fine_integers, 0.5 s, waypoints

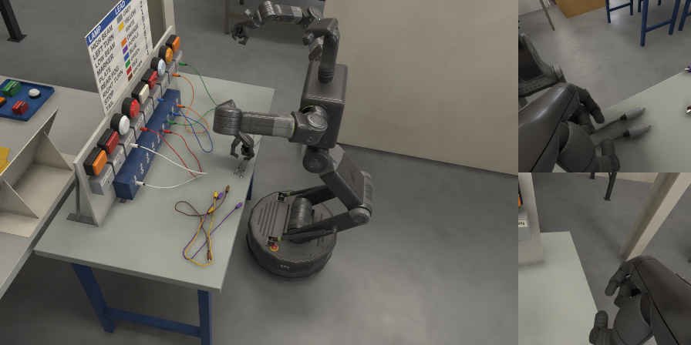R 448 -320 280, 22 27 -94, 78 -63 -1, 12, tips 17 28 106, 17 66 108, 6 44 74, -10 40 66, -21 39 59. L 293 206 36, 6 45 -89, 99 -12 0, 12, tips 17 -28 107, 17 -66 108, 7 -44 74, -10 -40 66, -21 -39 60. Base. Camera 57 1428 1299, 8 -68 -73, -98 -20 8
44777,-32027,28008,-26619,-12651,-4743,1210,1748,2789,10638,1731,6624,10782,646,4372,7439,-967,4018,6583,-2146,3916,5942,29340,20557,3554,-20843,-18487,-5049,1192,1729,-2772,10671,1743,-6577,10782,655,-4350,7407,-994,-3997,6583,-2142,-3889,5955,0,0,0

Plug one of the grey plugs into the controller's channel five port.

44765,-31977,27998,-26621,-12653,-4743,1190,1675,2717,10610,1687,6661,10762,644,4381,7459,-966,4015,6546,-2154,3912,5932,30363,24913,594,-20920,-17519,-4033,1206,1674,-2786,10647,1735,-6568,10798,655,-4356,7423,-999,-3996,6582,-2082,-3894,5889,1,-4,0
